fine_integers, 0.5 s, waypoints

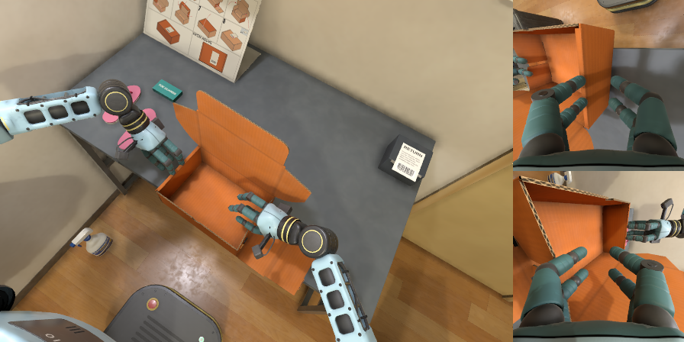R 486 -40 869, 3 85 -52, 5 52 85, 30, tips 18 -23 131, 19 23 131, -19 23 131, -19 -24 131. L 493 195 848, -2 -54 -84, 4 84 -54, 33, tips 19 24 131, 19 -25 131, -19 -25 131, -19 24 131. Base. Camera 273 -131 1564, 42 15 -90, 52 -85 11
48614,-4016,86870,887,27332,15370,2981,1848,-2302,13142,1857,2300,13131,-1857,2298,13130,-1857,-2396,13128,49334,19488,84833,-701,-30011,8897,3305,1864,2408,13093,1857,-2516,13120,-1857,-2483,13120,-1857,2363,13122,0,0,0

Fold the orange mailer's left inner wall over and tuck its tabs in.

48792,-4022,86208,970,27233,15630,3435,1908,-2671,13133,1857,2333,13138,-1857,2333,13138,-1857,-2999,13144,49417,19239,86246,-703,-30060,8556,3179,1863,2397,13149,1857,-2385,13107,-1857,-2348,13075,-1857,2400,13130,-4,-8,-4
